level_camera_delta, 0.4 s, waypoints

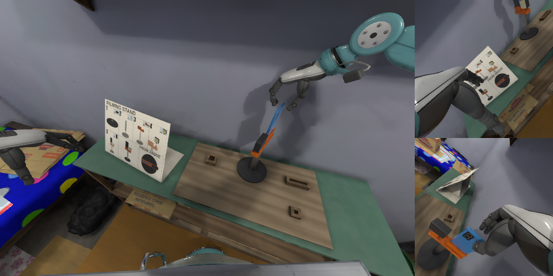R 249 255 396, 0 100 1, -78 0 63, 32, tips 15 23 124, 21 70 125, 4 70 125. L -413 319 209, 1 100 0, -46 0 -89, 96, tips 15 12 123, 21 -106 124, 4 -106 125. Base. Camera 641, 0 73 69, 100 0 0

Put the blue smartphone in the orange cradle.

R558490456500507500499t500500500i500500500m500500500 L500500500 B500500500
